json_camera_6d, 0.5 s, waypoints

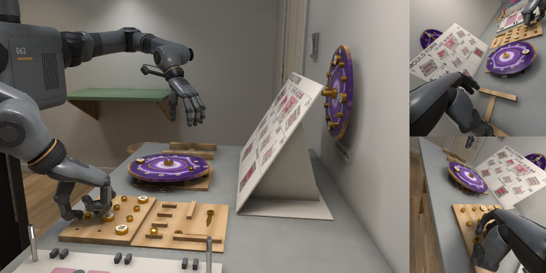R -222 155 646, 0 97 25, 87 -12 49, 8, tips 17 29 107, 25 63 109, 6 44 75, -13 40 66. L -71 -56 1081, -1 97 25, -68 -19 71, 82, tips 17 3 124, 28 -96 124, 6 -96 125, -17 -96 121. Base. Camera 313, 0 -97 -25
{"right": {"position": [-0.222, 0.155, 0.646], "rotation": [-0.501, -0.216, 0.838, 0.866, -0.122, 0.485], "gripper": 0.008, "thumb": [0.017, 0.029, 0.107], "index": [0.025, 0.063, 0.109], "middle": [0.006, 0.044, 0.075], "ring": [-0.013, 0.040, 0.066]}, "left": {"position": [-0.071, -0.056, 1.081], "rotation": [-0.735, 0.161, -0.658, -0.677, -0.186, 0.712], "gripper": 0.082, "thumb": [0.017, 0.003, 0.124], "index": [0.028, -0.096, 0.124], "middle": [0.006, -0.096, 0.125], "ring": [-0.017, -0.096, 0.121]}, "base": [0.000, 0.000, 0.000]}

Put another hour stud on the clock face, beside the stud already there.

{"right": {"position": [-0.223, 0.157, 0.646], "rotation": [-0.500, -0.216, 0.839, 0.866, -0.121, 0.486], "gripper": 0.001, "thumb": [0.017, 0.034, 0.107], "index": [0.024, 0.058, 0.109], "middle": [0.006, 0.044, 0.075], "ring": [-0.013, 0.040, 0.067]}, "left": {"position": [-0.072, -0.056, 1.081], "rotation": [-0.736, 0.161, -0.658, -0.677, -0.185, 0.712], "gripper": 0.082, "thumb": [0.017, 0.002, 0.124], "index": [0.028, -0.096, 0.124], "middle": [0.006, -0.096, 0.125], "ring": [-0.017, -0.096, 0.121]}, "base": [0.000, 0.000, 0.000]}
